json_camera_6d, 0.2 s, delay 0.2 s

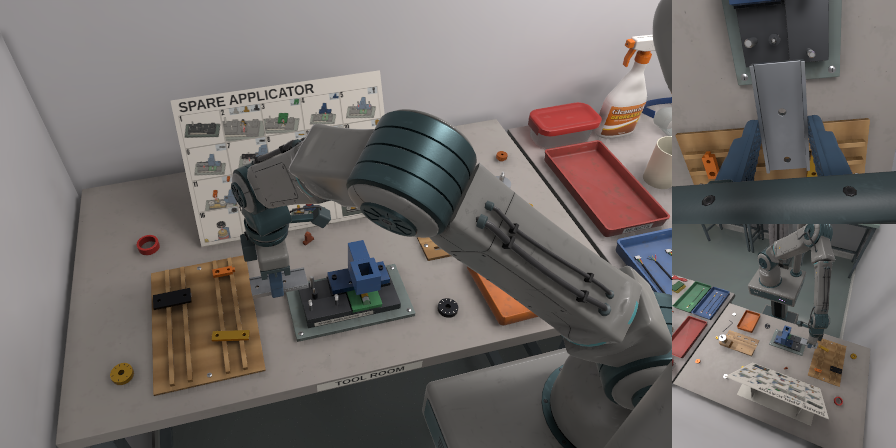R -107 97 986, 1 69 72, 23 70 -67, 39. Base. Camera 1677, -2 -69 -72
{"arm": {"position": [-0.107, 0.097, 0.986], "rotation": [0.972, -0.175, 0.154, 0.233, 0.701, -0.674], "gripper": 0.039}, "base": [0.000, 0.000, 0.000]}

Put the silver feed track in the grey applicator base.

{"arm": {"position": [-0.033, 0.111, 0.984], "rotation": [0.972, -0.178, 0.151, 0.233, 0.699, -0.676], "gripper": 0.001}, "base": [0.000, 0.000, 0.000]}
